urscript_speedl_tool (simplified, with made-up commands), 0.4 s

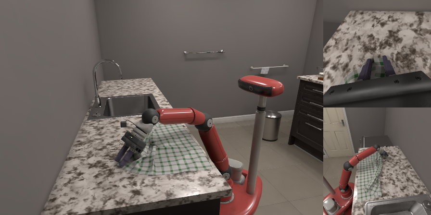R -187 487 738, -58 69 -44, -61 0 80, 31. Camera 1415, -1 33 94, 100 3 0

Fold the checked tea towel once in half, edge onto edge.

speedl(in_tool([0.000, 0.013, 0.002, 0.00, 0.01, 0.00]), a=5)
rq_move(206)
